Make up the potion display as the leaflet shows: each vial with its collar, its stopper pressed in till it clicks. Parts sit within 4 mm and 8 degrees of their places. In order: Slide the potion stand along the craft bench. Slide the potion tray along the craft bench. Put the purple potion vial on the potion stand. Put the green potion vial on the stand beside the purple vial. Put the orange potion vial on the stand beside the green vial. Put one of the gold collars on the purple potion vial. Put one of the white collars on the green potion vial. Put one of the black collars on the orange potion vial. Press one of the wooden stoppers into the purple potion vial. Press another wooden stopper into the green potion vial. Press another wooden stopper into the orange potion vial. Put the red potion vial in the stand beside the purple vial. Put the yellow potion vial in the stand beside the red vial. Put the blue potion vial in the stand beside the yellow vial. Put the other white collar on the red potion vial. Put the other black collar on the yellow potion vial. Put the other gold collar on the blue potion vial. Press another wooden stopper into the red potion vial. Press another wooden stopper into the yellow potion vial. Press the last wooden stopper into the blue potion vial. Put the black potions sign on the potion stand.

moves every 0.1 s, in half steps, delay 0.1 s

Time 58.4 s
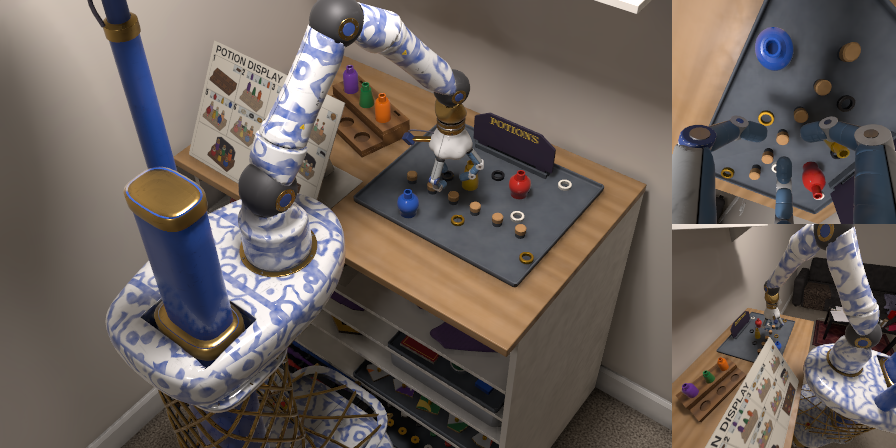C545 R548830600500600500560500580040t500472633i524514632m476514633e494708580

R514578473500496500500
R506560487
R501532496
hold
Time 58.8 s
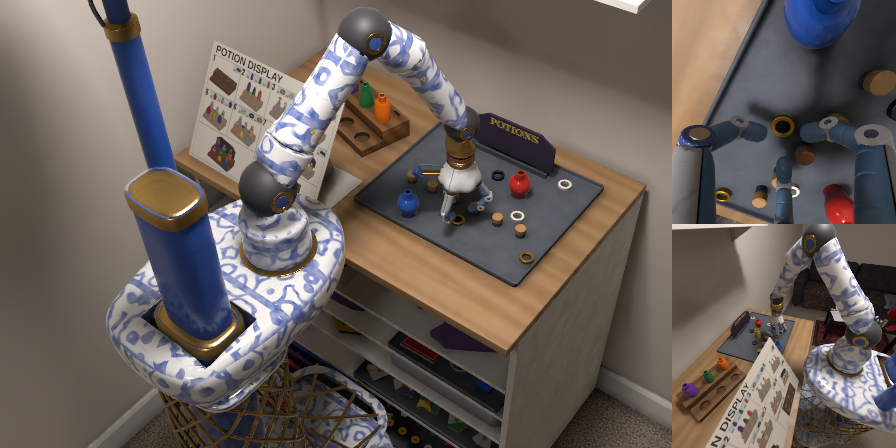C545 R551846593499600500558500582040t500472633i524514632m476514633e505716581

hold
hold
R500514503
R500528503
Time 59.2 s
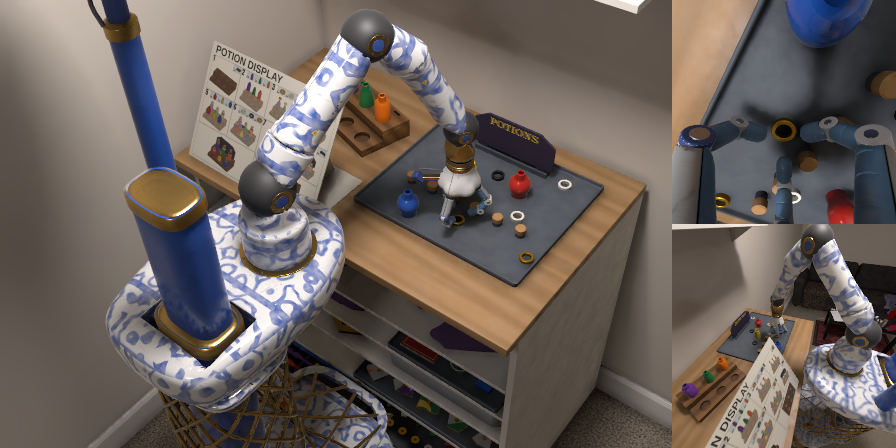C545 R551847593500600500558500582040t500472633i524514632m476514633e506716581

R500530503
R499526502
R499516502
R500506500
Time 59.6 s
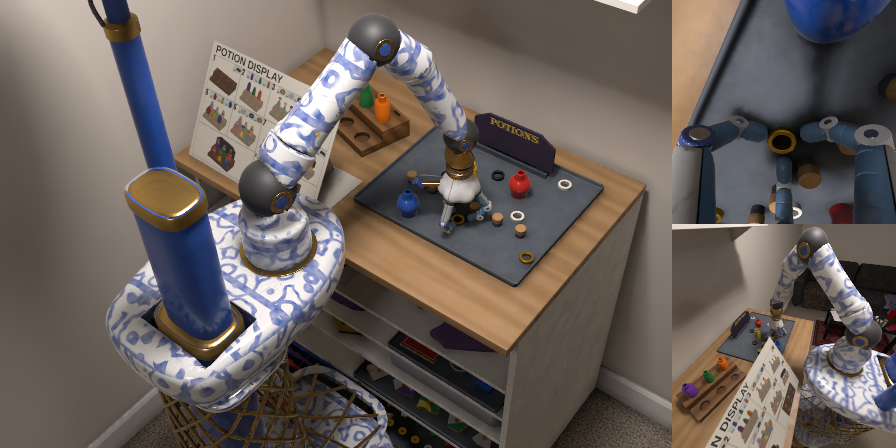C545 R551853594500600500558500581040t500472633i524514632m476514633e509720583

hold
hold
Rt500505500i496498500m504498500
hold
Rm504498500
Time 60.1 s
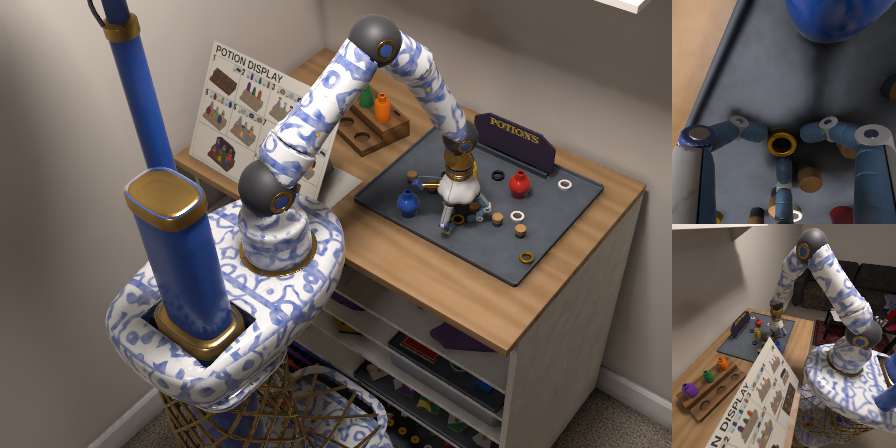C545 R551853594500600500558500581039t500473632i524513632m477514632e509720583

Rt500503501i496498501m504498501
Rm504498501
Rt500502501i496498501m504498501
Rt500499500i499500500m500499500
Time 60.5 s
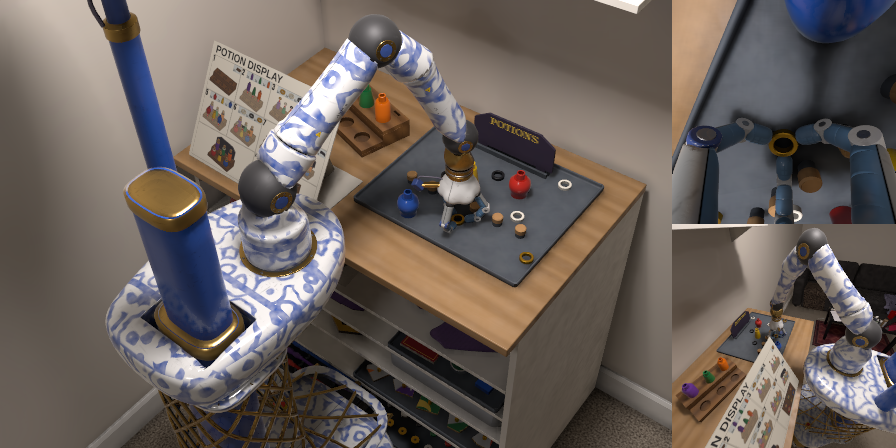C545 R551853594500600500558500581029t500478632i519511632m481511633e509720583

Rt500501499i497499498m503498498
Rt500503497i494497496m506497496
Rt500504498i493496496m507496496
hold
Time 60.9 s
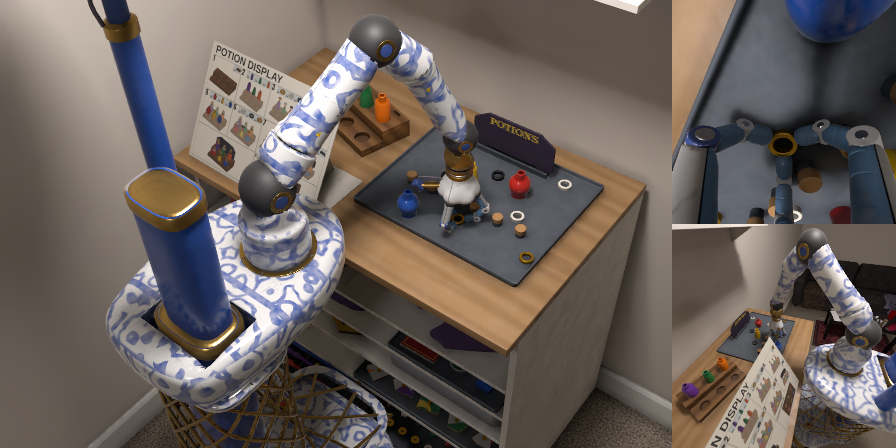C545 R551853594500600500558500581027t500478631i518510632m482511632e509720583

hold
R498500499
R498496499
R499474502
R498440503
R491414516500502500500
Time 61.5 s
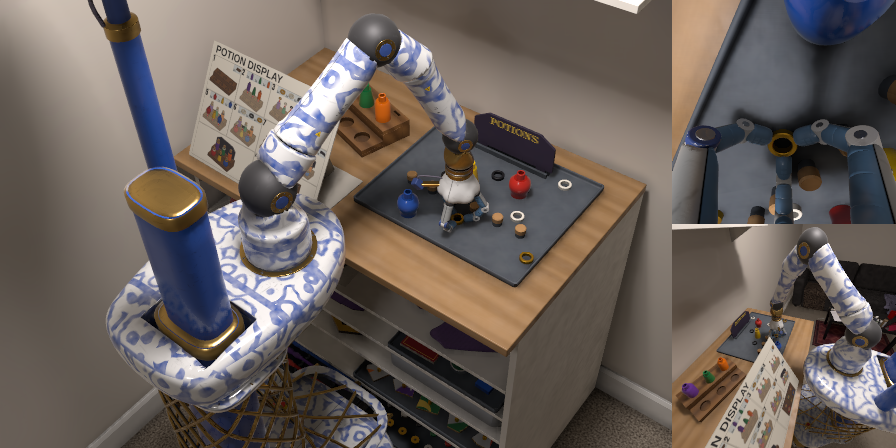C545 R551851594500600500558500581026t500478632i518509631m482510632e508719582

R481406533500504500500e432450503
R470410552500506500500
R463422569500506500500
R458438580500508500500
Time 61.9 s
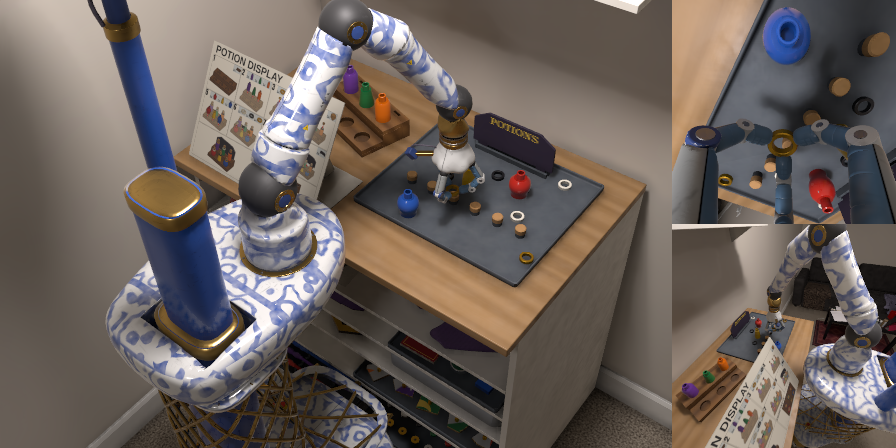C545 R547833600501600500560499580026t500478632i518509631m482510632e495709582

R455452588499508502500
R453462594500508503500
R449472596502510501500
R448480598502510501500
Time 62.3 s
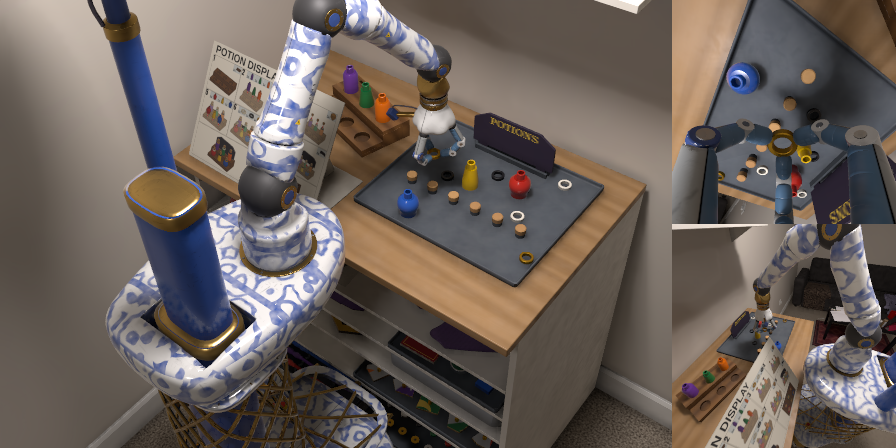C545 R538821619501600500565499576026t500478632i518509631m482510632e484705586

R448484601502510501500
R451490600502510501500
R448492601502510501500
R447496599503510500500t500504498i495497498m506496497
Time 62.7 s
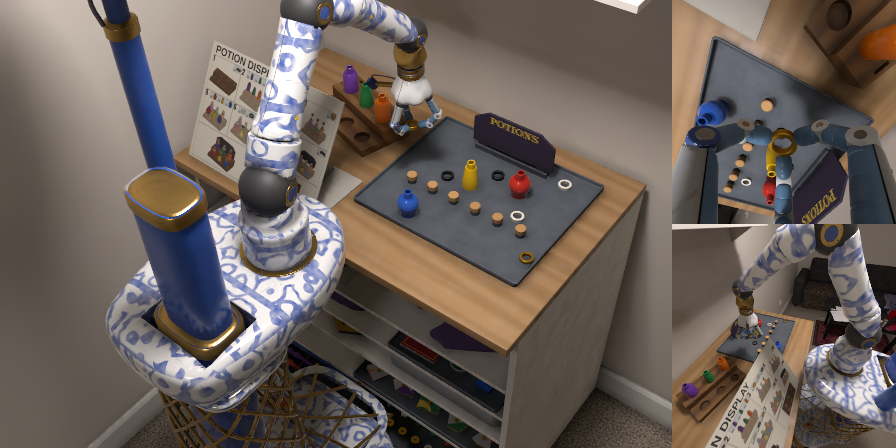C545 R528818640501600500570499571026t500478632i518509631m482510632e479708593

R449498599503508500500
R451500597503508500500
R449500599502510501500
R449500599502510501500
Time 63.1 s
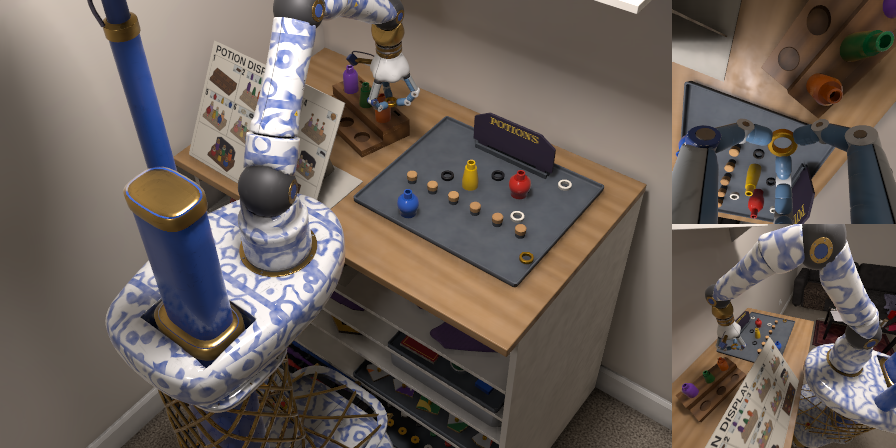C545 R517818662501600501575499566026t500478632i518509632m482510632e474714603

R449500599503510500500
R449500599504510501500
R448500598504510501500
R448502601503510500500
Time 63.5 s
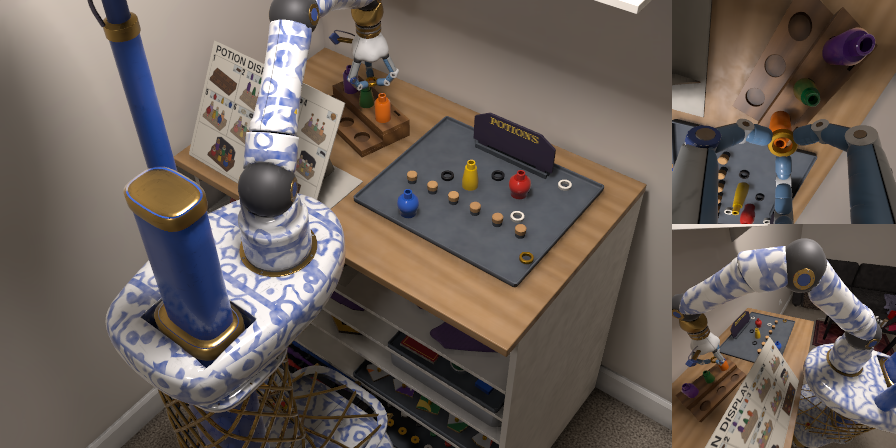C545 R506818683501600501580499560026t500478632i518509632m482510632e471724614

R450504602503508500500
R458510588503508500500
R472516561503506500500
R484516533
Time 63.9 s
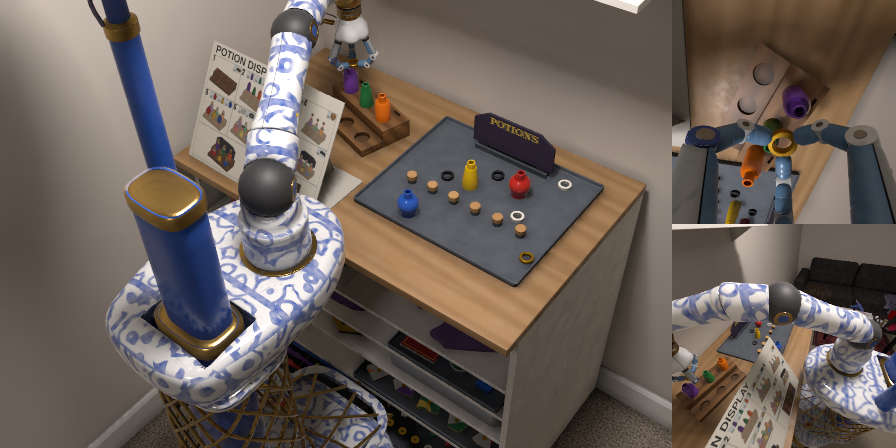C545 R495819704501600502584498554026t500478632i518509632m482510632e469743626

R494508515
R499502504
hold
R501498498502500501500
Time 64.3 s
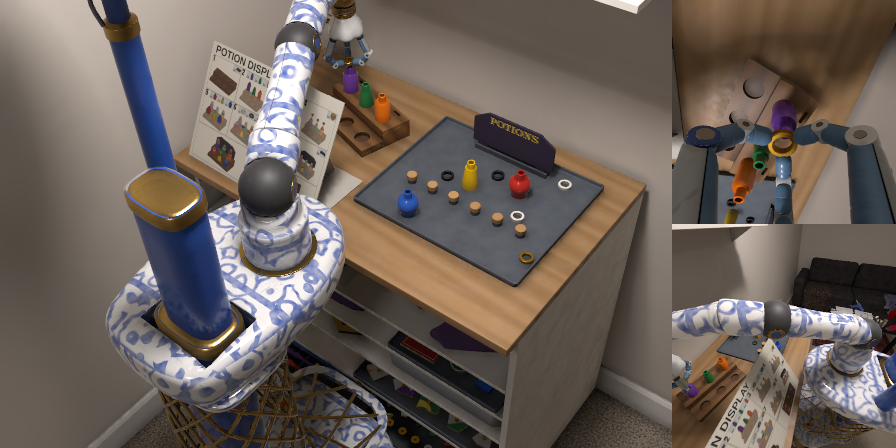C545 R493821708501600502584498553026t500478632i518509632m482510632e469751629

hold
hold
hold
R502502501
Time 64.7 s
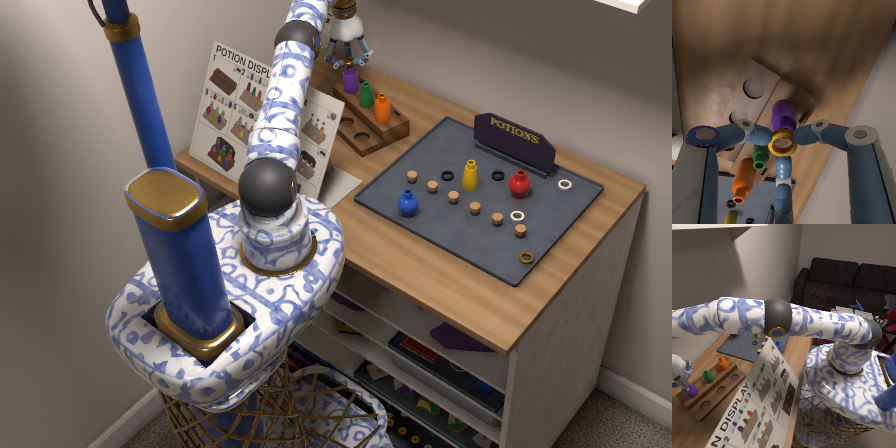C545 R493821708501600503584498553026t500478632i518509632m482510632e469750629

R502506501
R503510502500502500500
R503510502
R502510501
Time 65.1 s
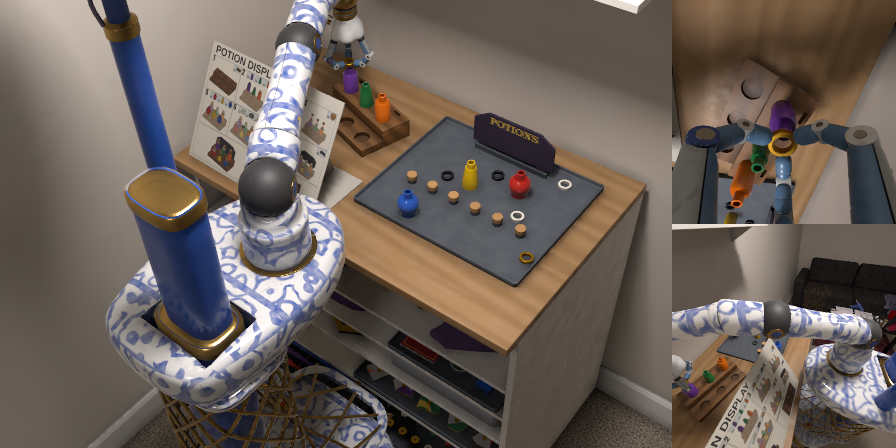C545 R494823709501600503585498553026t500478632i518509632m482510632e470751629

R502510501
R500512500
R500512500
R500510500
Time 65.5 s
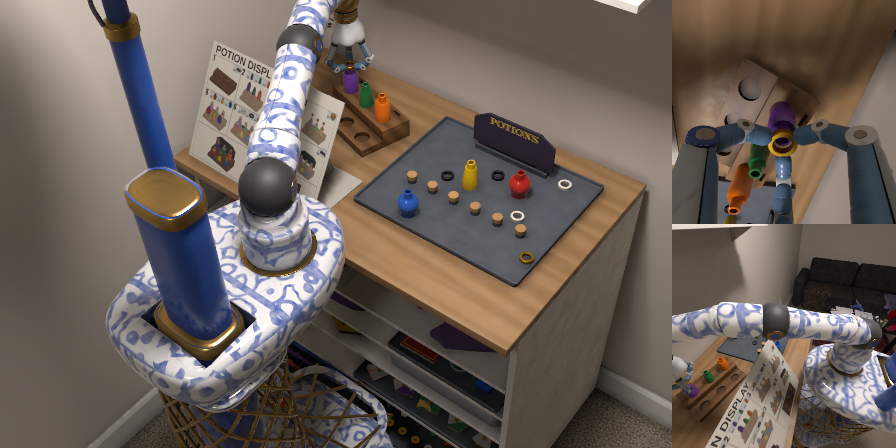C545 R494825709501600503585498553026t500478632i518509632m482510632e470752629

R500510500
R500510500
R500510500
R500510500
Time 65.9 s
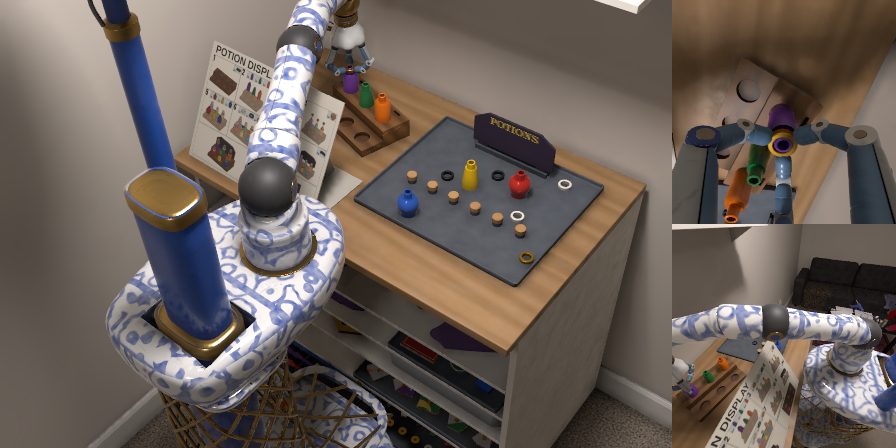C545 R494827709501600503585498553026t500478632i518509632m482510632e470753630

R500510500
R500508500
Ri494497496m505497497
R500500500
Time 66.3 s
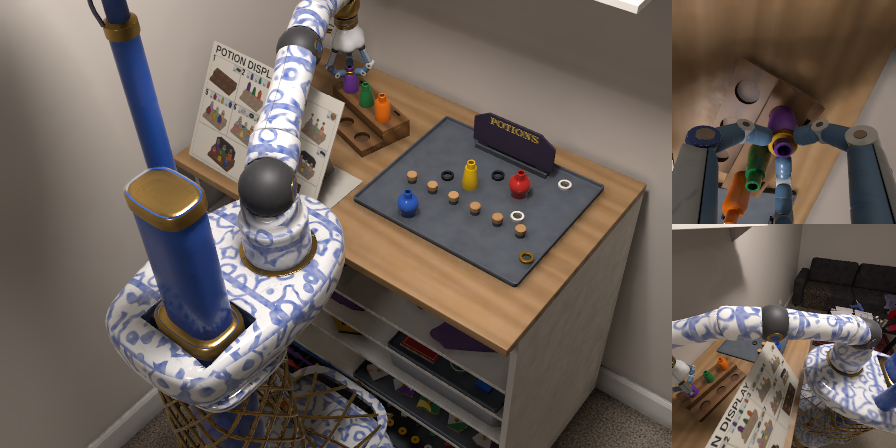C545 R494829709501600503585498553026t500478631i518509632m482510632e470754630

hold
hold
hold
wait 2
R502498501t500502499i497498498m504498498
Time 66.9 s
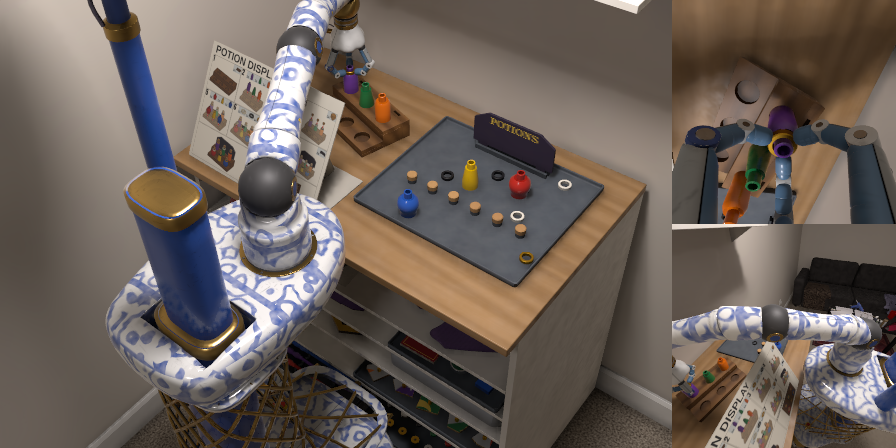C545 R494829709501600503585498553026t500478631i518509632m482510632e470754630

R502496501t500501500i499499500m501499500
Rt500499500i501500500m499500500
R500496500t500499500i501501500m499501500
Rt500498499i502501499m498501499
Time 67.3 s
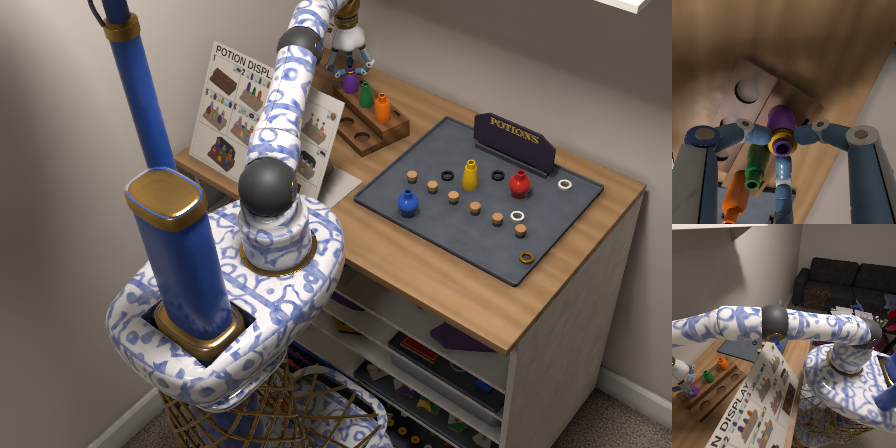C545 R494828709501600503585498553028t500477632i519510632m481510632e470754630

R501494498t500498500i502501500
R500484497t500498500m498501500
R502474494i502502500
R521470471500498500500m498501501
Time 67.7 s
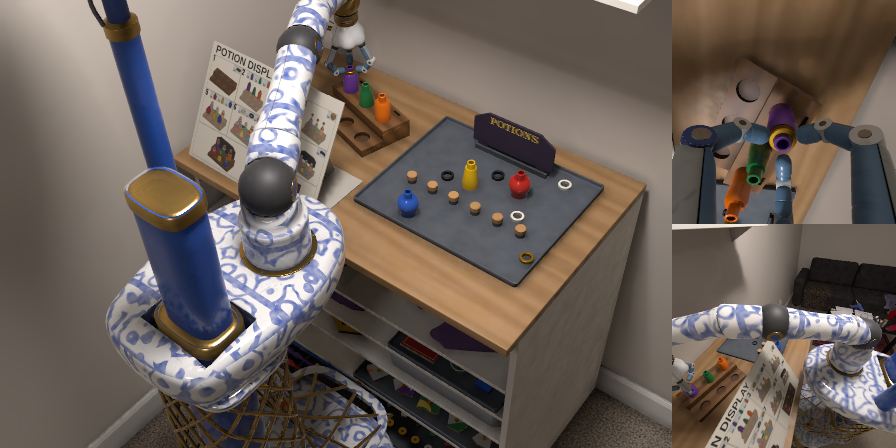C545 R494826709501600503585498553033t500475632i521511632m479512632e470753629

R543474440500494500500t500500501i502502501
R556480417500492500500i501501501
R560490408497490500500
R563496407497490500500m500501500
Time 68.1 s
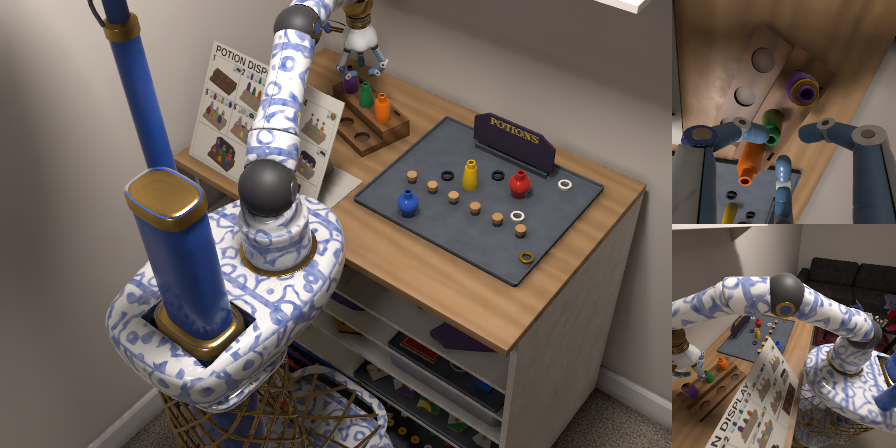C545 R503821696501600504583497556035t500474632i522513633m478512632e471737623

R564498406497492500500
R565498404497492500500
R564498406497492500500
R566500407498492499500
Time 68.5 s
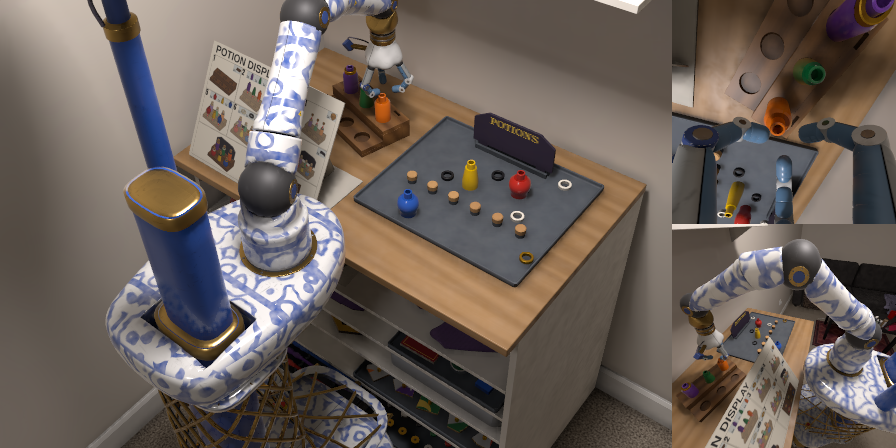C545 R517821675500600503579498562036t500474633i522513633m478513632e476723612

R566500407498492499500
R566500407497492500500
R566500407497490500500
R567500405497490500500
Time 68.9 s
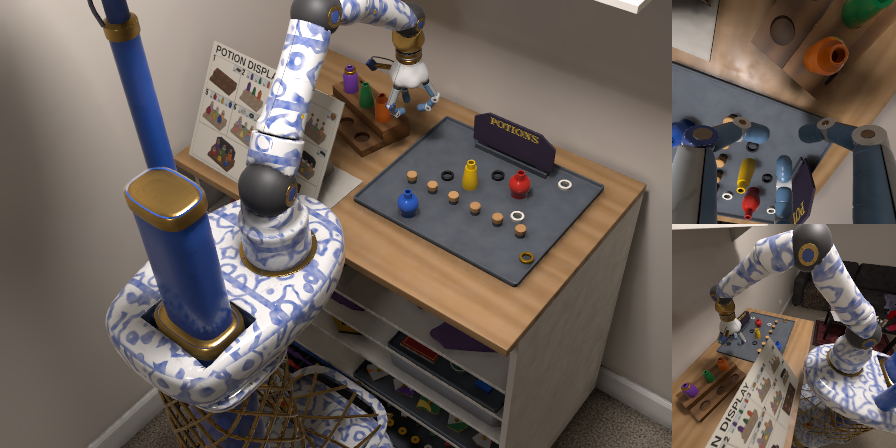C545 R530821655500600503575498567036t500474633i522513633m478513632e482716602

R569500407498492499500
R568500411498492499500
R571498410497492500500
R572500412497492500500
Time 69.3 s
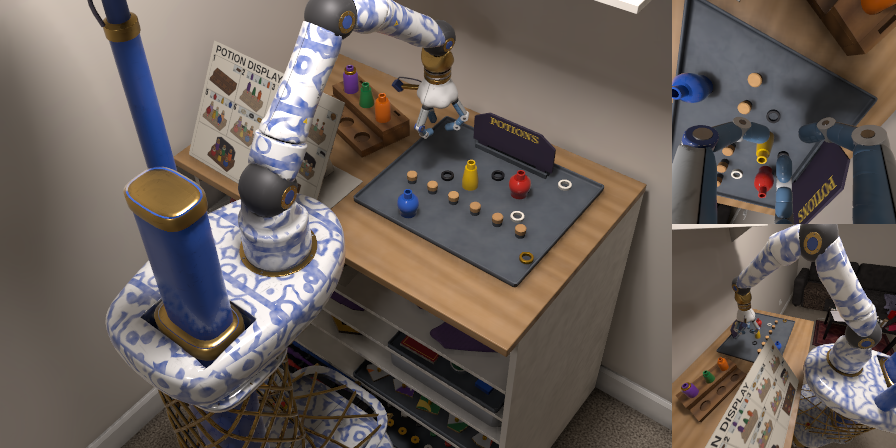C545 R545821636500600502570499572036t500474633i522513633m478513632e489713594

R576500414498492499500
R576500417498492499500
R579502419498492499500
R582510423498492499500
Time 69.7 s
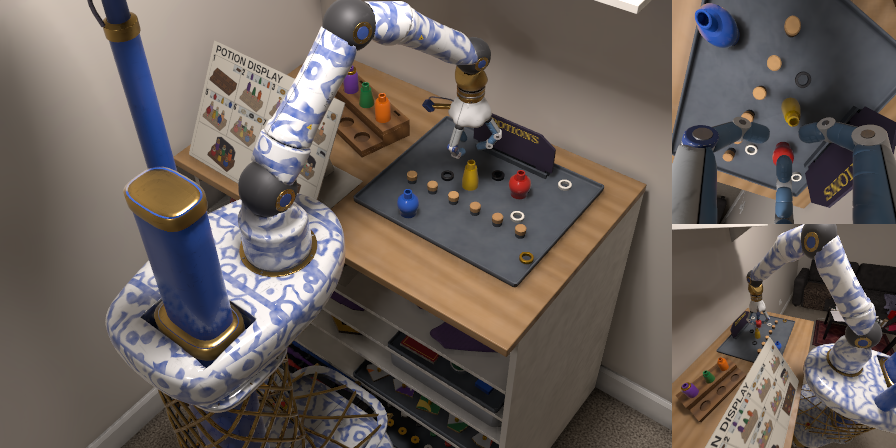C545 R561821617500600501565499576036t500474633i522513633m478513632e498713586

R582518423498492499500
R575536428498492499500e552538485
R569554434498492499500
R556576449498494499500
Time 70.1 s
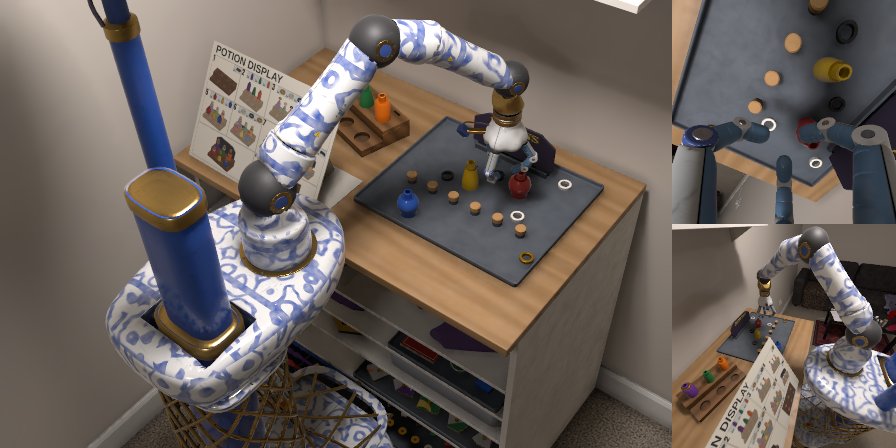C545 R577827601499600500560500580036t500474633i522513633m478513632e509719581

R544590462498496499500
R524584480
R510566493
R501536498
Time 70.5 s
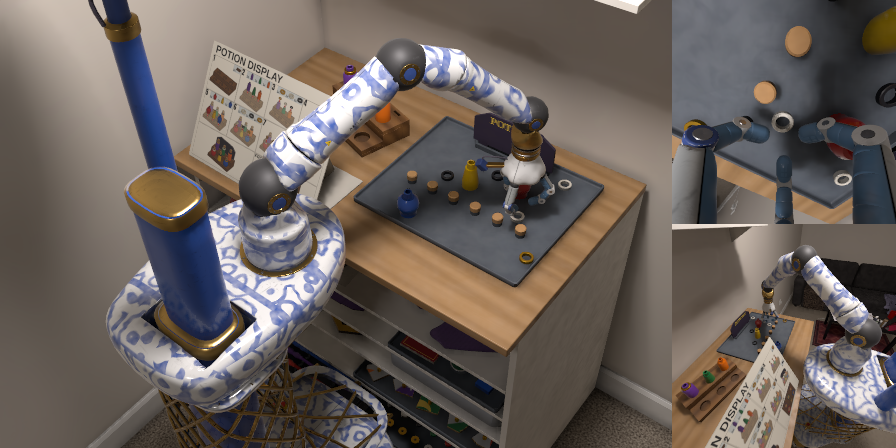C545 R585844594499600499558501581036t500474633i522513633m478513632e520732580

hold
R499500502501500498500
hold
R500502500t500498500i502501500m498501500
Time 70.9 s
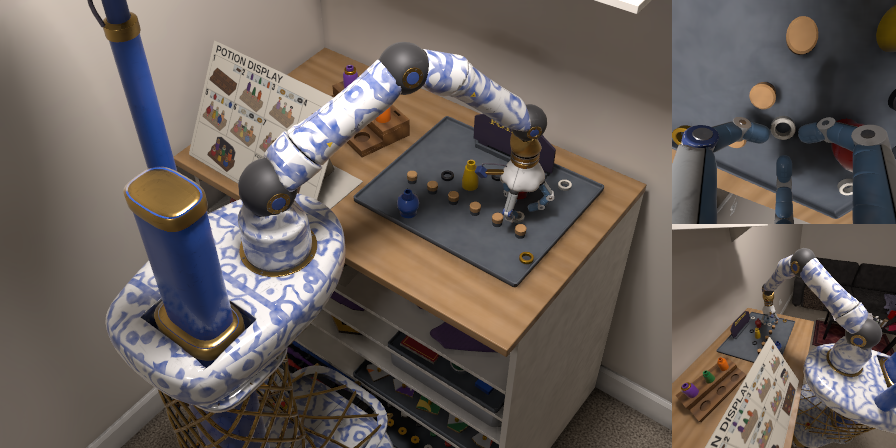C545 R585847594500600500558500581036t500474633i522513633m478513632e522734580

R496512502
R493526503501500498500t500498500
R496532502
R500530500
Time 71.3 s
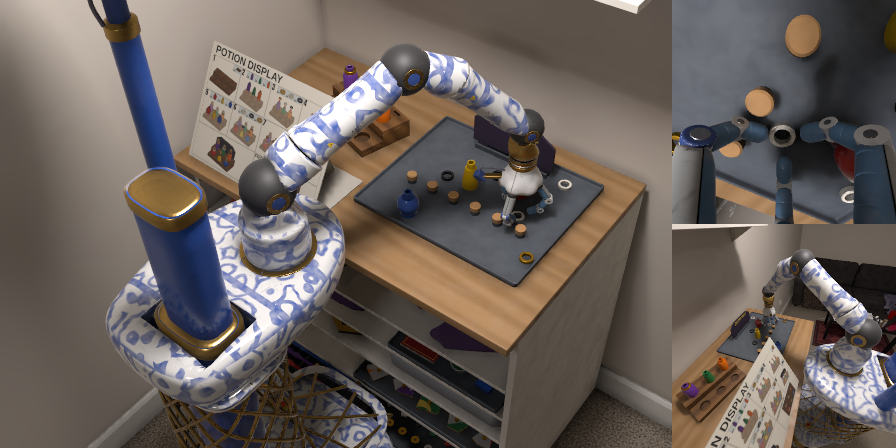C545 R584851594500600500558500581040t500473633i524514633m476514632e522735580

R500518500
hold
hold
Rt500505500i496498500m504497500
hold
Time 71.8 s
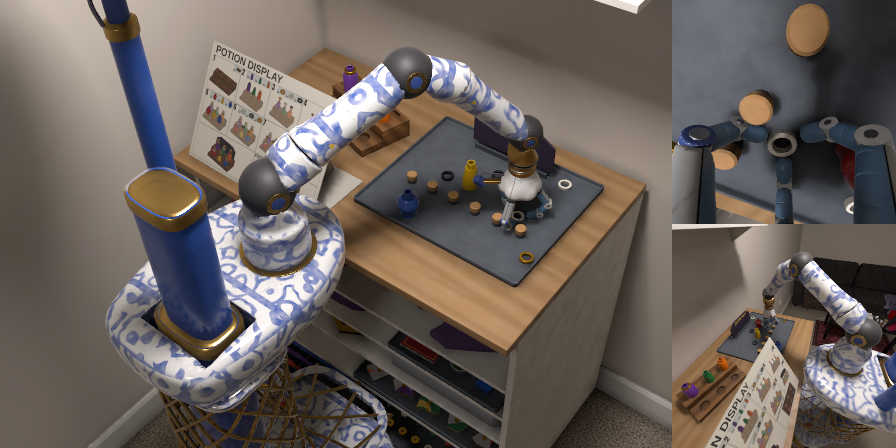C545 R584854594500600500558499581040t500473632i524514632m476514632e523737581

hold
Rt500503501i496498501m504498501
Rm504498501
Rt500499500i496498500m500500501
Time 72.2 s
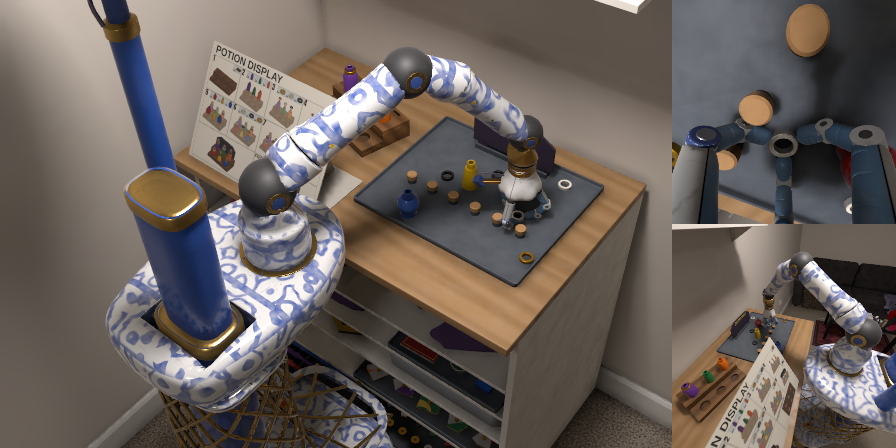C545 R584854594501600500558499581030t500477632i520512632m480511632e523737581

Ri499500500m501500500
Rt500501499i497498498m504498498
Rt500504498i495497497m506497496
Rt500506498i494496496m508496496
Rt500505498
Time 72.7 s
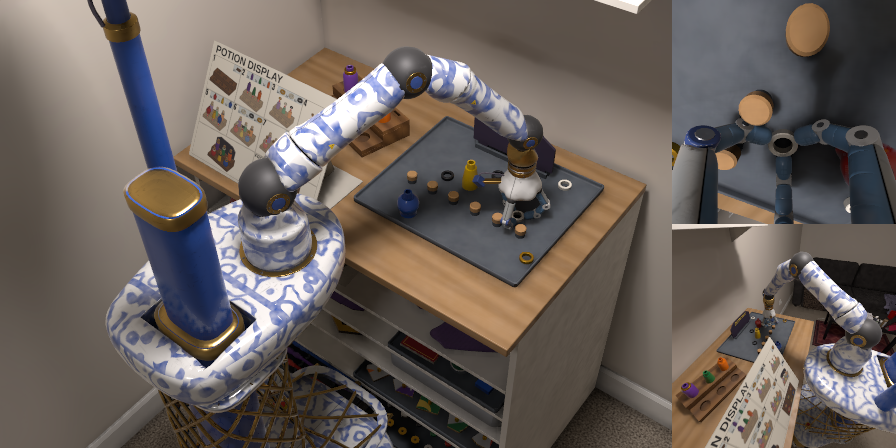C545 R584854594501600500558499581027t500478632i518510632m482510632e523737581

hold
R500498500m506496497
R500496500
R499476502t500503499i495498498m505496497
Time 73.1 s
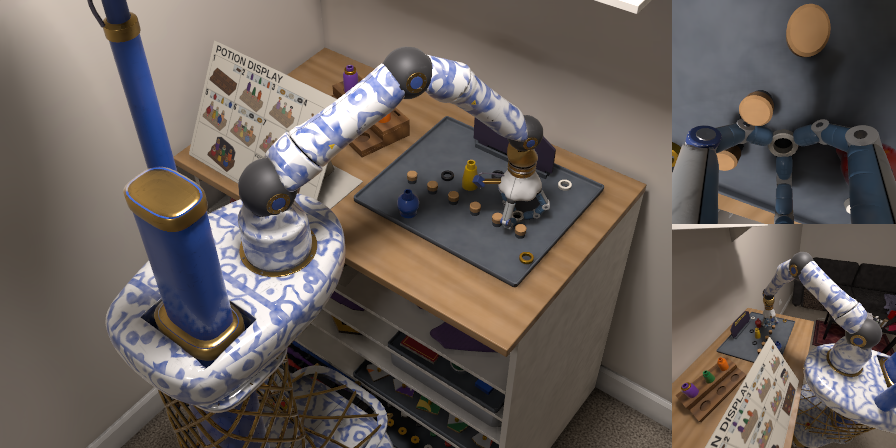C545 R584854594500600500558499581026t500478631i518509631m482511632e523737581

R495442504t500502499i496499499m504497498
R487416515
R472408532500502500500t500503499i496498498
R459414547499506502500t500504498i495497497m505496497
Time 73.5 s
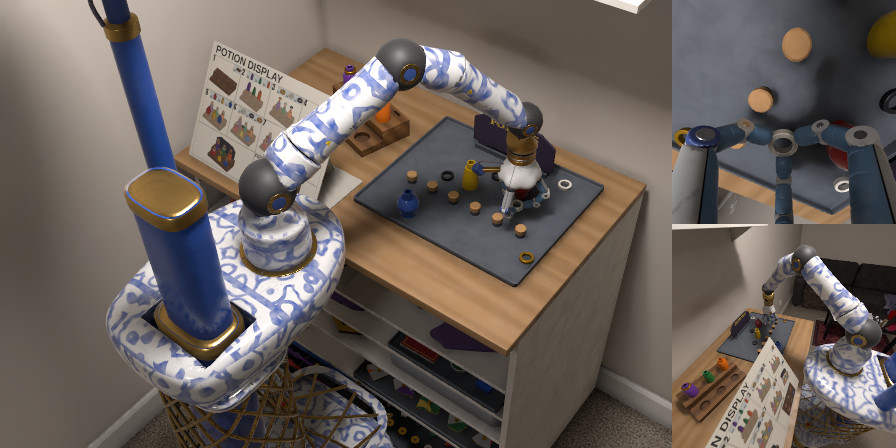C545 R583843596501600501558499581026t500478632i518510632m482510632e519730580

R447428561499508502500m506496497
R440444570499508502500i494497497m506496496
R436456577500508503500i495497497
R432466582500510503500
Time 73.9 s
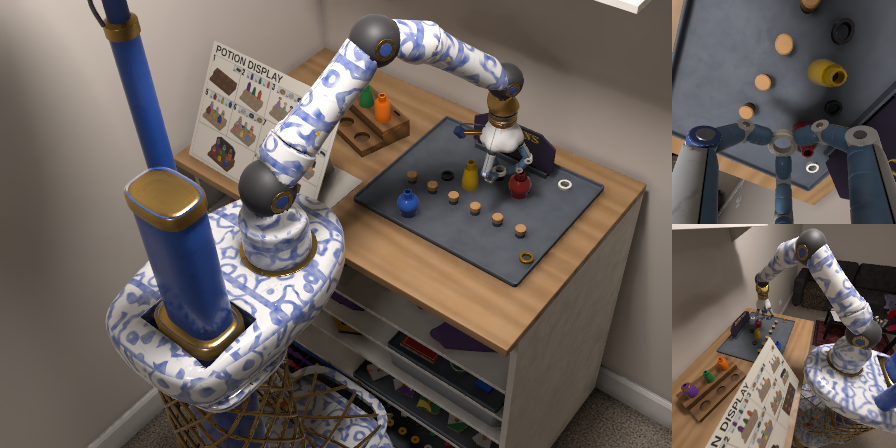C545 R573828608501600500562499578026t500478632i517510632m482510632e508720584

R431474583502510501500
R429482582500510500500
R428486584499510502500
R428490584500510503500
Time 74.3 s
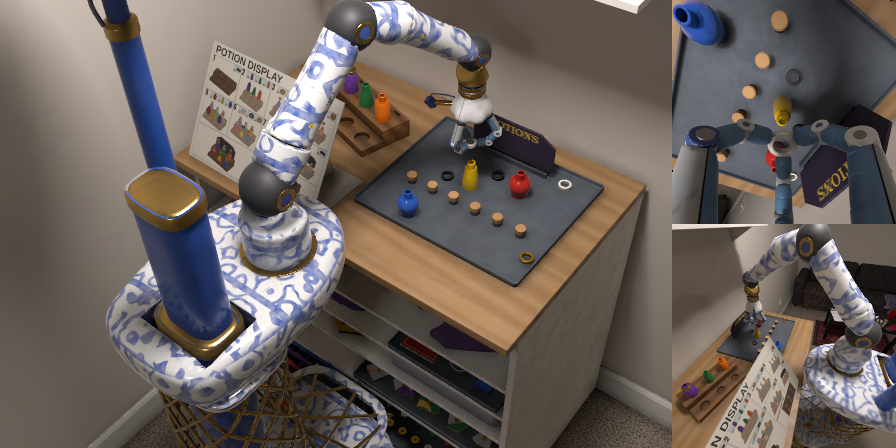C545 R559822626501600500568499574026t500478632i517509632m482510632e498715590

R430494585502508501500e459502537
R430496585502508501500
R429498587502510501500
R429500582500510500500
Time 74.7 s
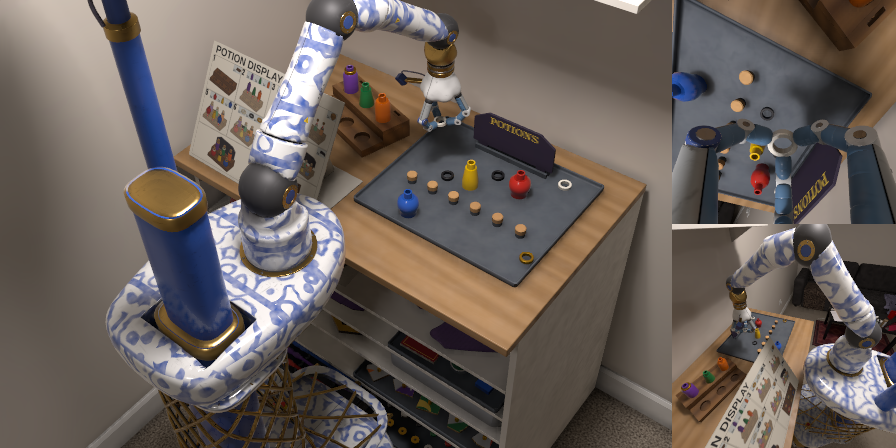C545 R543820644500600500573500569026t500478632i517509632m482510632e489716598

R429500582500510500500
R430500585502508501500
R430502585502508501500
R430500585502510501500
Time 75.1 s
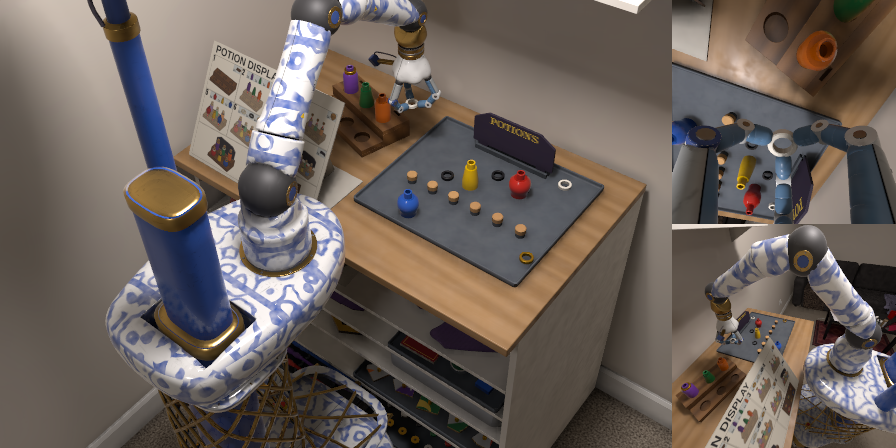C545 R528820662500600500578500563026t500478632i517509632m482510632e482719606

R428502584500510500500
R428502584500510500500
R428504584502510501500
R438508574502508501500t500505497i495497497m505495497
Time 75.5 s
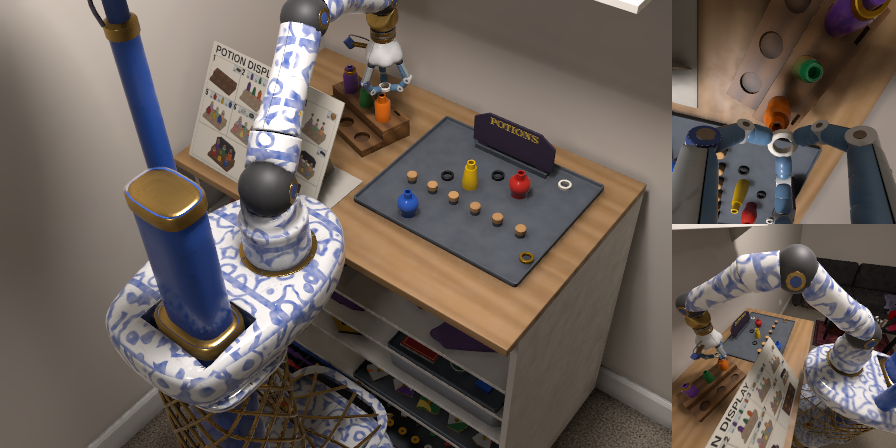C545 R513821680500600499582500557026t500478632i517509632m482510632e475726615

R456516552502506501500
R476516530
hold
R499502502
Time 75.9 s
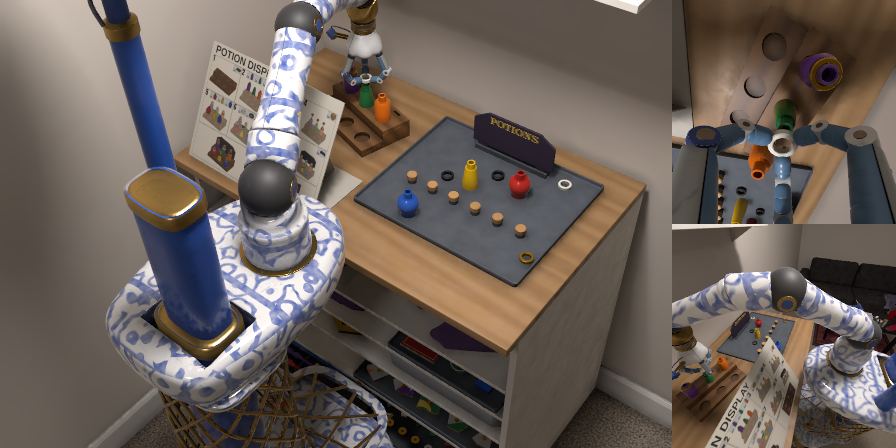C545 R503823692500600499585501553026t500478632i517510632m481509632e472735621

hold
hold
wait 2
R500504500
R500508500i496496498m506496497
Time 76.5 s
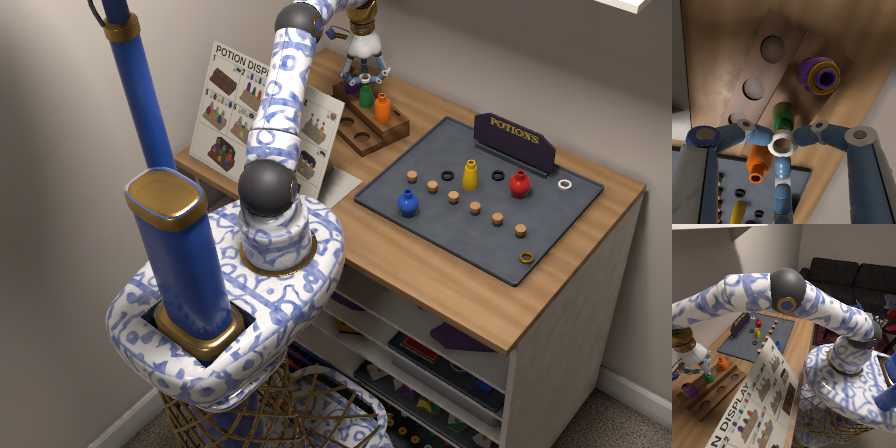C545 R503824693499600500585500553026t500478632i517510632m481509632e472735621

R500510500
R502510501
R502510501501500498500
R500510500
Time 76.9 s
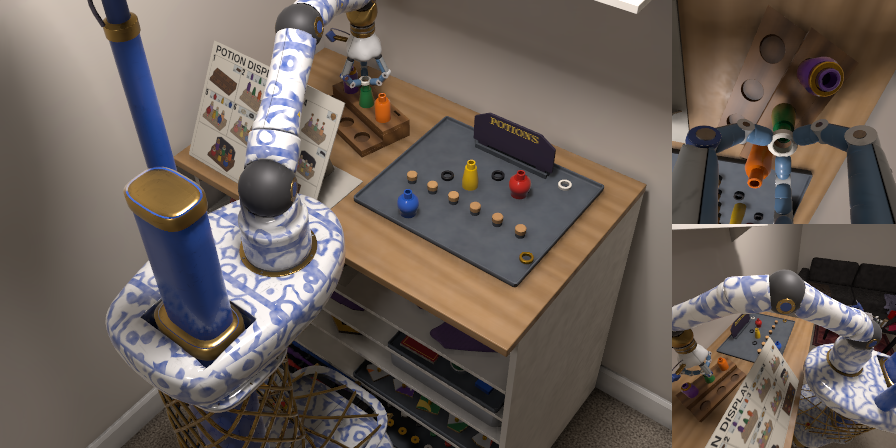C545 R503826693499600500585500553026t500478632i518509632m482510632e472736622

R500508497
R501508498
R502510501
R500510500
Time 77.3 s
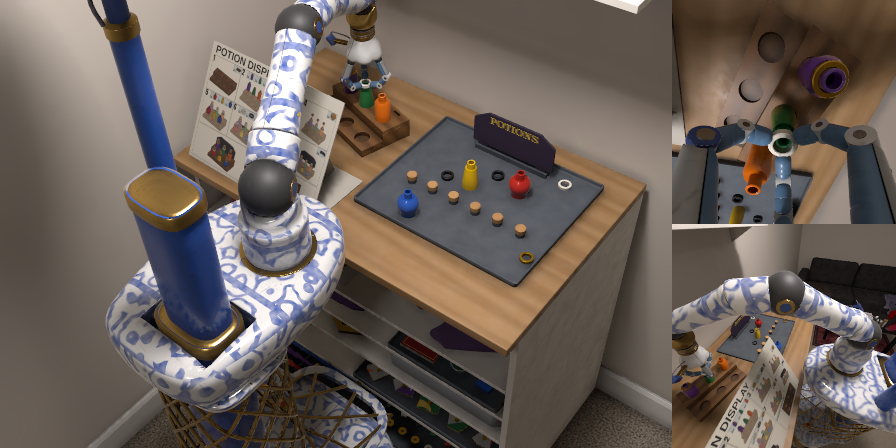C545 R503828693500600500585500553026t500478632i518509632m482510632e472736622

R500510500
R500510500
R500510500
R500510500
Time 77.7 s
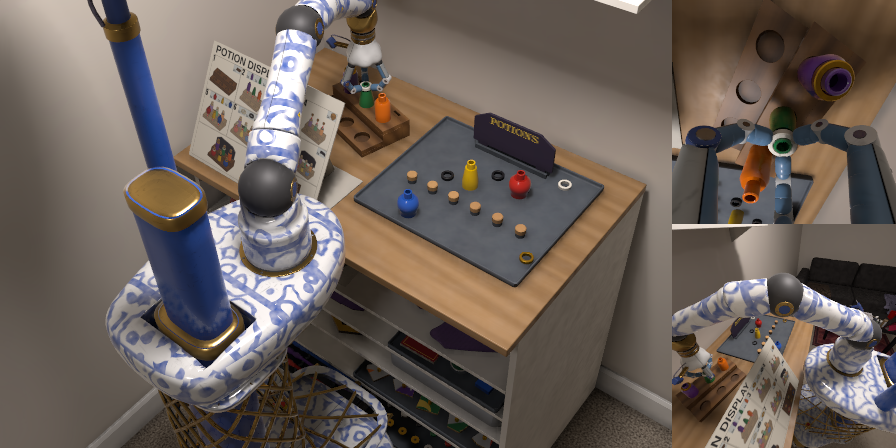C545 R503830693500600500585500553026t500478632i518509632m482510632e472737623

hold
R500500500
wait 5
Rt500504498i495497497m505495497
R500498500t500502499i498499498m503498498
